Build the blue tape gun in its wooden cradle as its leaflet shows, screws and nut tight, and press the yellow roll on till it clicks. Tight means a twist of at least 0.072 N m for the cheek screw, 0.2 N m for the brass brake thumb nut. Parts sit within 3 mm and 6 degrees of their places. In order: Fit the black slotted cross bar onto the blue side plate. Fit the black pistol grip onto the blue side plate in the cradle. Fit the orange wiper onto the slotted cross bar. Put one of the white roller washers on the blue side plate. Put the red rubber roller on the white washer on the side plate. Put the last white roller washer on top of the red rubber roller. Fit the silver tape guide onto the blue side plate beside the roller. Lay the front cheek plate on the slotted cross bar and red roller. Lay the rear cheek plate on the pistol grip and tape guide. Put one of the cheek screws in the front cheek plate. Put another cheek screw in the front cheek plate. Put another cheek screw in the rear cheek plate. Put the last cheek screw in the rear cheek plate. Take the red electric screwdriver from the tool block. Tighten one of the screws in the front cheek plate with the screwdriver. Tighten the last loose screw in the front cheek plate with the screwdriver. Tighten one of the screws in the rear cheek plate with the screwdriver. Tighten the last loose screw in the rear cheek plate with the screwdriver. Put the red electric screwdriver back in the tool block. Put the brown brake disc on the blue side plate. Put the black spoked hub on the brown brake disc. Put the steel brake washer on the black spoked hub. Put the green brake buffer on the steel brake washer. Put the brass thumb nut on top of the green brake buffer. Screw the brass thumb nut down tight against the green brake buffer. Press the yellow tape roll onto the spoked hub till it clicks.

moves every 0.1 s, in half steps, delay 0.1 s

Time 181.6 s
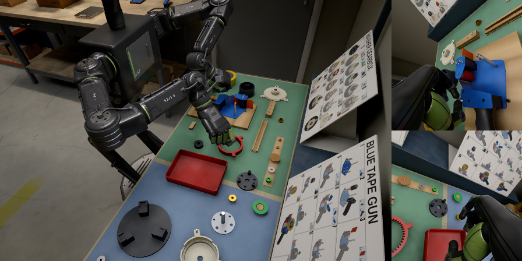C544 R511663402500600500568501426027t516518607i516576608m506543574r490540566l479539559e434615371 L518678490497596527401500489000t518466607i519447609m507456565r490459558l478459552e522599537

L500510500
L500510500
L499508501
L497506503
hold
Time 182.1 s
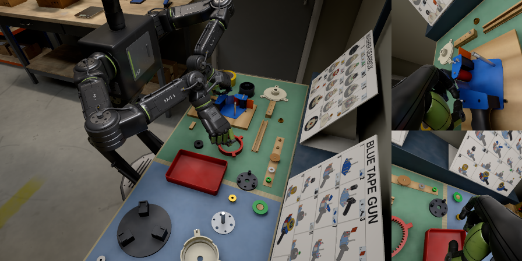C544 R511664402500600500568501426027t516518607i516576608m506543574r490540566l479539559e434615371 L519681489497596527401500489000t518466607i519447609m507456565r490459558l478459552e522601536

hold
L500498503
hold
hold
hold
hold
L499498501
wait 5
L497502500
L497504500
